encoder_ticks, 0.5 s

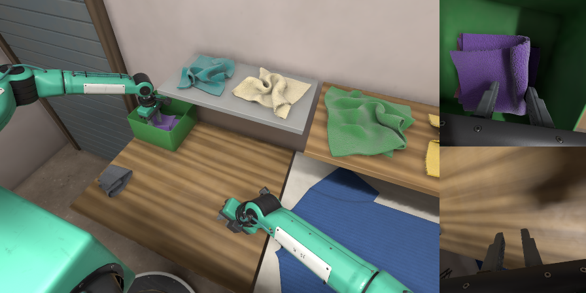R joints 68 68 -100 126 -98 42 -124, 413 -207 81, 4 52 -85, -5 -85 -53, 25. L joints 84 35 -105 73 89 -68 -50, 707 255 81, 6 -1 -100, -100 0 -6, 41. Torso joints 694. Base. Camera 119 -328 808, 60 27 -75, 41 -91 -1
2827,2825,907,3478,934,2530,636,25,3005,2443,851,2882,3057,1278,1478,41,694,0,0,2048

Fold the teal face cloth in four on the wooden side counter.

2827,2825,907,3478,934,2530,636,25,3008,2445,852,2885,3058,1274,1479,44,694,0,0,2048
